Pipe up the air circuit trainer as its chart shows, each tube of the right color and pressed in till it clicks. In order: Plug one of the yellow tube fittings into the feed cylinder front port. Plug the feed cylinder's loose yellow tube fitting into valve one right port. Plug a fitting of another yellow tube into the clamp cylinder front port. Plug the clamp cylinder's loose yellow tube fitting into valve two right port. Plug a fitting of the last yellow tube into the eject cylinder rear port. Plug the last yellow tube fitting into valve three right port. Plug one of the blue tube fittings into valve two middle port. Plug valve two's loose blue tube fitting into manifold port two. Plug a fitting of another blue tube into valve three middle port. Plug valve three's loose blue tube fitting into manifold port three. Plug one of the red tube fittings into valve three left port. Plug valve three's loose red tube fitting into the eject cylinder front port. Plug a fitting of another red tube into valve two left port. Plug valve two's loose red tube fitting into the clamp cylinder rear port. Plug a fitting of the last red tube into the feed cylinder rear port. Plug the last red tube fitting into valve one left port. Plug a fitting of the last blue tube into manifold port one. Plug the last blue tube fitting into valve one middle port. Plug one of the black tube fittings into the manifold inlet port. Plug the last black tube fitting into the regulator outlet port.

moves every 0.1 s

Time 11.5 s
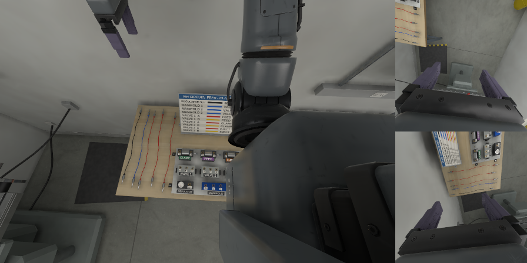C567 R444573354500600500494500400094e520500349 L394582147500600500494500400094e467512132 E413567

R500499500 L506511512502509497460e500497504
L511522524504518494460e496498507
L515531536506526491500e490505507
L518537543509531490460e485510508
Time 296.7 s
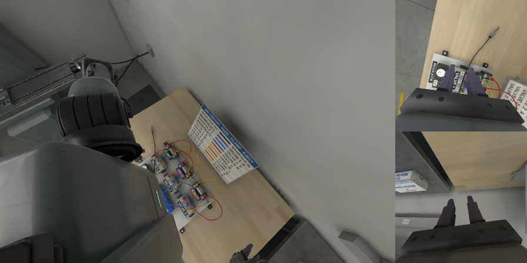C568 R555687185563573526448516584031e451622118 L413701298489596527574490566031e406602347 E568569

L499507520507505508500
L499505510504503504500
L501504509504502503500
L500504507503502503500
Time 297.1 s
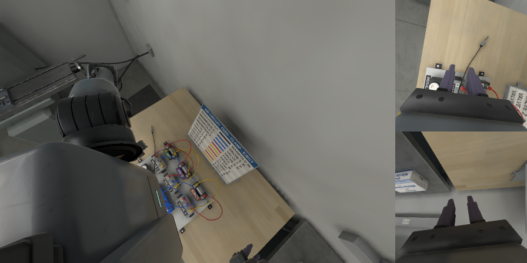C568 R555687185563573526448516584031e451622118 L413703304483592535579491561031e408606346 E568569

L500504508503502503500
L500504510503503503500
L500504508503503503500
L500505503502502503500e515511500
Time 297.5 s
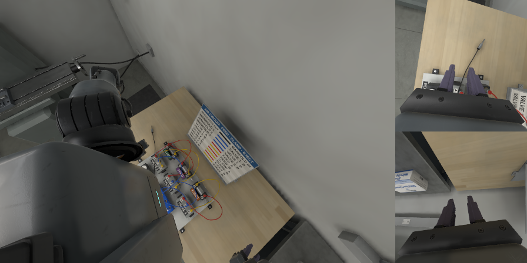C568 R555687185563573526448516584031e451622118 L413704308480590539581492558031e409609345 E568569

L500505501501502503500e532512506
L501503511504503502500e543512513
L500502515505503503500e534507510
L500502512504503504500e517504505
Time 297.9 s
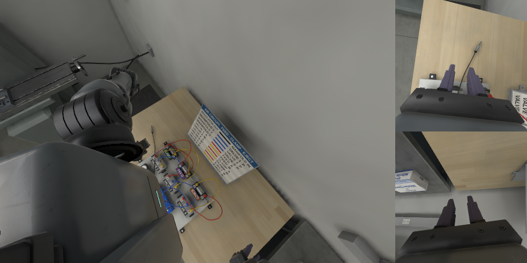C568 R555687185563573526448516584031e451622118 L413706311479587544584493554031e423613348 E568569

L499507513505505505500e514506502
L503519528510512509500e520508498
L507529539515519512500e520513495
L508531535515520511500
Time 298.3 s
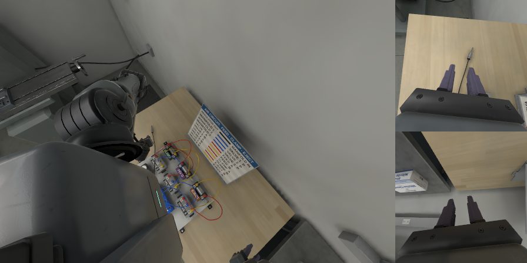C568 R555687185563573526448516584031e451622118 L414712321477578558591496541031e431617347 E568569

L507527525511516507500
L504521514505508503500
L500514508
L498508506
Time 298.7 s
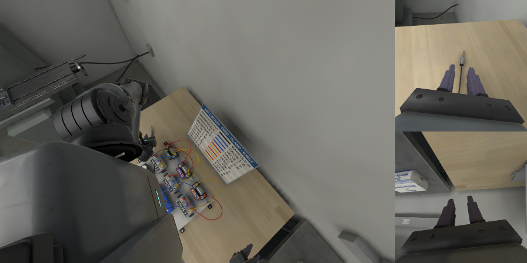C568 R555687185563573526448516584031e451622118 L416724331483568572597500523031e430622342 E568569

L500505503
hold
L500500500
hold
hold
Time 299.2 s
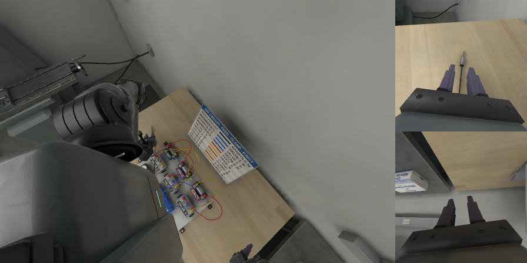C568 R555687185563573526448516584031e451622118 L416725332483568571597500523031e427622342 E568569

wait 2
L500502500
hold
L500501499
hold
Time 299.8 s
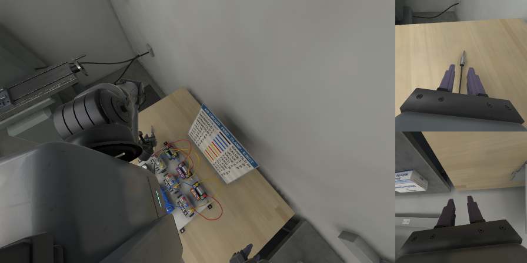C568 R555687185563573526448516584031e451622118 L416725332483568571597500523031e427622342 E568569

L500500500
hold
L499506509505502502500
L499515520512503503500
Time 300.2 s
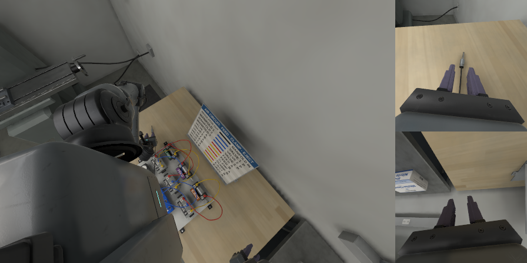C568 R555687185563573526448516584031e451622118 L416727335483563575598500521031e427623341 E568569

L499520521511502502500
L497519518
L496515514501500501500
L498510508
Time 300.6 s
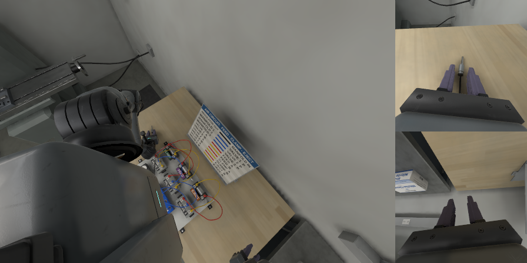C568 R555687185563573526448516584031e451622118 L415734342483557580598500520031e423627334 E568569

hold
L500502500
L500500500500500500469
hold
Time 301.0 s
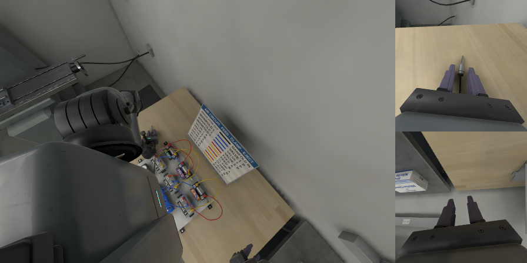C568 R555687185563573526448516584031e451622118 L415736342483557580598500520031e422627334 E568569

hold
hold
hold
hold
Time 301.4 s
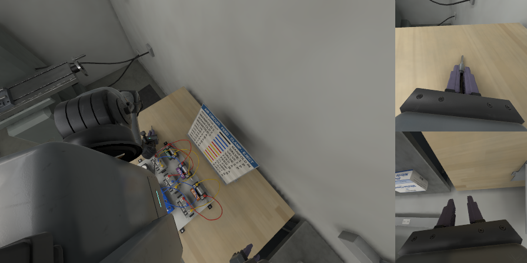C568 R555687185563573526448516584031e451622118 L415736342483557580598500520012e422627334 E568569

hold
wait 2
L500488500
L499476498498499499500
L496472492492497496500
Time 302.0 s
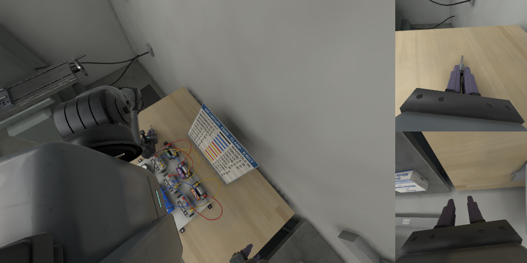C568 R555687185563573526448516584031e451622118 L415731342483559579598500521012e424625338 E568569

L491472482484494494500
L488467470477491490500
L490461462472490486500
L496459455470491483500
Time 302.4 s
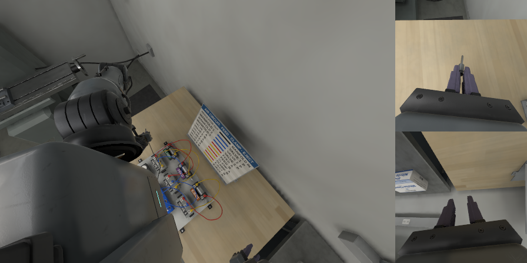C568 R555687185563573526448516584031e451622118 L410716330485583554594495534012e414604351 E568569

L500459451470492482500
L502462446470494482500
L504465443470495481500
L507469440470496480500
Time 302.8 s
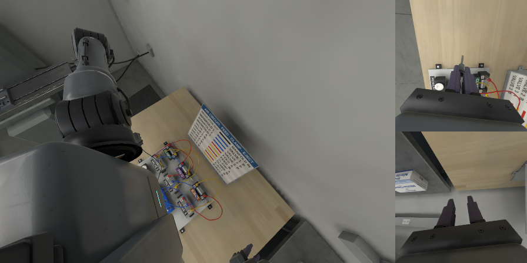C568 R555687185563573526448516584031e451622118 L411699307506599513588489546012e409581357 E568569

L510474437470497481500
L512484434469497483500
L514496435469497486500
L512509447473497492500
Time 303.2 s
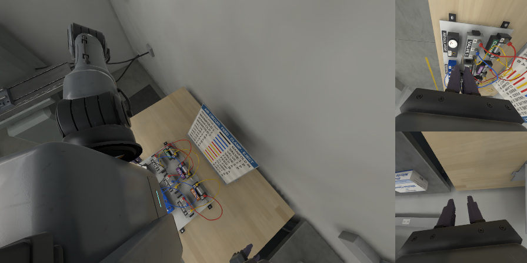C568 R555687185563573526448516584031e451622118 L416692279530590470582491556012e408581356 E568569

L509521462479498497500
L505533480488499499500
L502539493
L500532499
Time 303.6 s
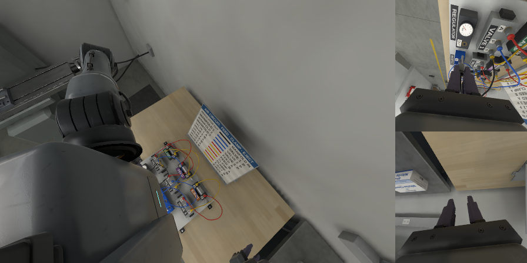C568 R555687185563573526448516584031e451622118 L419705269534582454581500559012e409594353 E568569

L500521500
L501513499
L502507498
L502503498
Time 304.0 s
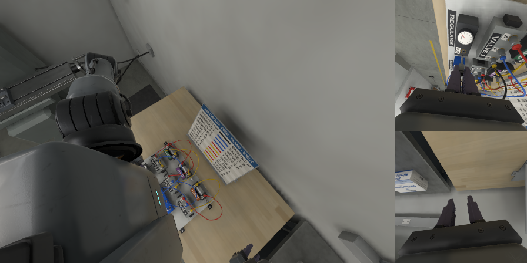C568 R555687185563573526448516584031e451622118 L419711269534582454581500559012e409599350 E568569

hold
hold
hold
hold
L501504500
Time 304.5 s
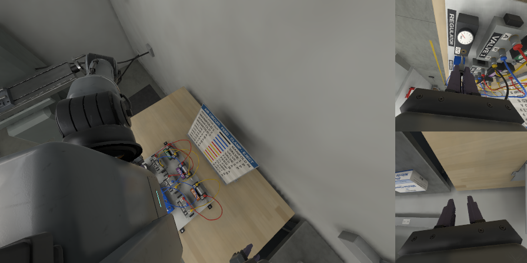C568 R555687185563573526448516584031e451622118 L419712268534582454581500559012e409600350 E568569

L501508500500499500500
L501508499
L500506500
L500506500e504506499
